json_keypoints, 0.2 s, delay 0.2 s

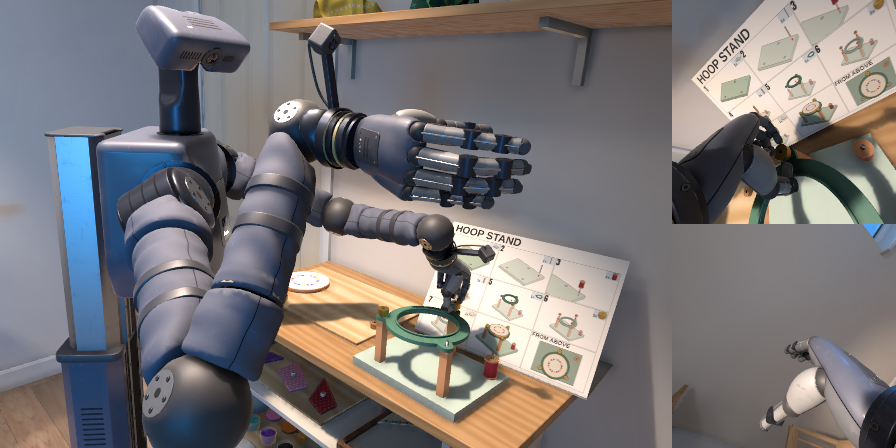R 428 -470 555, 99 -13 0, -13 -99 -7, 96, tips 15 -12 123, 21 106 124, 4 106 125, -13 107 122, -28 104 102. L 612 68 134, 0 0 -100, -67 -74 0, 19, tips 17 -23 107, 17 -71 108, 6 -43 74, -10 -40 66, -21 -39 59. Base. Camera 227 -932 600, 11 96 -26, 99 -10 4
{"right": {"points": [308.7, -453.5, 555.1, 435.4, -412.3, 559.1, 419.8, -527.0, 551.4], "thumb": [14.9, -12.0, 123.1], "index": [21.1, 105.7, 124.2], "middle": [3.9, 106.3, 125.3], "ring": [-12.5, 106.7, 121.6], "little": [-28.2, 104.4, 102.2]}, "left": {"points": [611.9, 68.0, 254.1, 599.2, 53.4, 134.1, 625.0, 82.0, 134.1], "thumb": [17.0, -23.3, 106.7], "index": [16.7, -70.5, 108.1], "middle": [5.7, -43.2, 73.9], "ring": [-9.7, -40.1, 65.9], "little": [-21.3, -38.7, 59.5]}, "base": [0.0, 0.0, 0.000]}

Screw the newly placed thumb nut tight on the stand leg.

{"right": {"points": [308.8, -453.4, 555.1, 435.4, -412.2, 559.1, 419.9, -526.9, 551.3]}, "left": {"points": [612.7, 69.6, 252.9, 602.7, 58.2, 132.9, 621.7, 81.3, 132.9], "thumb": [17.5, -27.8, 106.7], "index": [18.0, -62.3, 108.2], "middle": [5.7, -43.3, 74.0], "ring": [-9.8, -40.1, 66.1], "little": [-20.7, -38.6, 59.5]}}
